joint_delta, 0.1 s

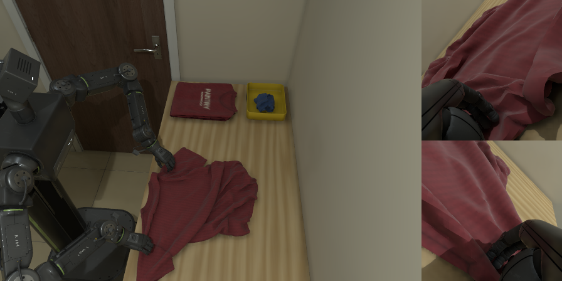R joints 30 64 -67 124 13 -59 71, 430 -229 13, 5 0 -100, 100 5 5, 32, tips 12 17 104, 18 62 106, 4 61 105, -11 62 103, -23 64 92. L joints 67 56 -106 117 20 -43 69, 454 155 13, 5 -2 -100, -90 43 -5, 32, tips 13 -17 104, 17 -61 106, 3 -62 105, -10 -62 102, -23 -64 92. Torso joints 737. Base. Camera 732 -730 1265, -5 65 -76, 100 8 1

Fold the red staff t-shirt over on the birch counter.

R500498499495499502500501t500500500m500500500r500500500l500500500 L497497500495498502501499t500500500i500500500m500501500r500500500l500501500 B500500500
